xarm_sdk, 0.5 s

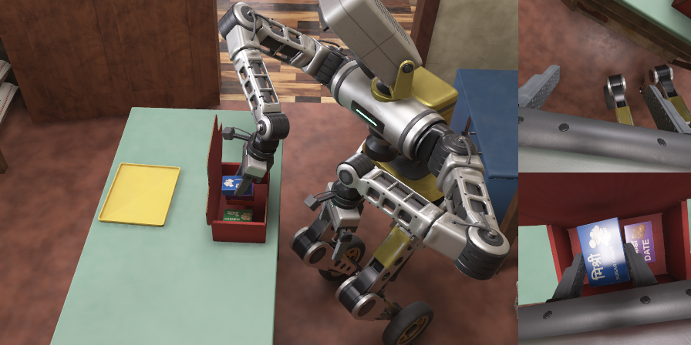R 425 -103 129, 32 -24 -92, -57 -82 2, 49. L 343 159 131, 16 -7 -99, -42 -91 0, 110. Base. Camera 949 770 1190, -39 -59 -71, -83 56 -1
right.set_servo_cartesian([424.9, -103.4, 129.3, 178.6, -23.4, -34.2])
right.set_gripper_position(379)
left.set_servo_cartesian([342.7, 159.4, 130.6, -179.7, -9.8, -24.9])
left.set_gripper_position(850)
base.move(0.0, 0.0, 0.0)

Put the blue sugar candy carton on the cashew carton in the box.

right.set_servo_cartesian([439.8, -89.2, 113.7, 180.1, -24.8, -37.8])
right.set_gripper_position(357)
left.set_servo_cartesian([342.5, 159.3, 130.7, -179.8, -9.8, -24.9])
